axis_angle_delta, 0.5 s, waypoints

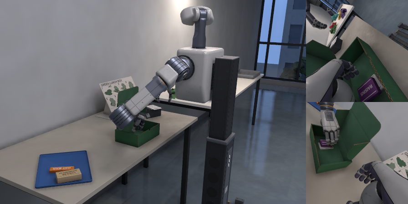R 378 -257 982, 1 0 -100, 76 65 1, 57, tips 15 11 124, 21 83 125, 4 83 125, -13 84 122, -27 85 109. L 407 37 852, 25 -4 -97, -4 100 -5, 67, tips 15 -6 124, 21 -88 126, 4 -88 125, -13 -89 122, -27 -90 109. Base. Camera -541 1512 1509, 48 -84 -26, -86 -50 3

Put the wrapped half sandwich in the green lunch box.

right position: 0.0 0.0 0.0; gripper: 5.7; thumb: 0.0 0.0 0.0; index: 0.0 -0.1 0.0; middle: 0.0 0.0 0.0; ring: 0.0 -0.1 0.0; little: 0.0 0.0 0.0
left position: -3.9 7.6 4.5; rotation: 0.00 0.03 1.00 5.0; gripper: 6.7; thumb: 0.0 0.0 0.0; index: 0.0 0.0 0.0; middle: 0.0 0.0 0.0; ring: 0.0 0.0 0.0; little: 0.0 0.0 0.0
